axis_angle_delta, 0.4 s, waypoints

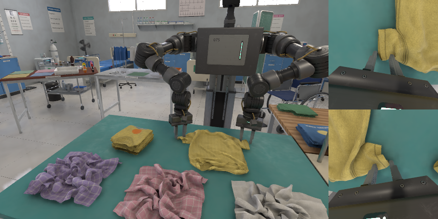R 482 -195 796, 0 0 -100, 57 -82 0, 34. L 439 128 798, 0 0 -100, -23 -97 0, 34. Base. Camera 1306 -47 1277, -89 -25 -37, -27 96 0

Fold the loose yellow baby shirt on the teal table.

right position: 0.0 0.0 -0.5; rotation: 0.04 -0.17 -0.98 0.9; gripper: 3.7
left position: -0.1 0.0 -0.5; gripper: 3.2
base: 0.0 0.0 0.0
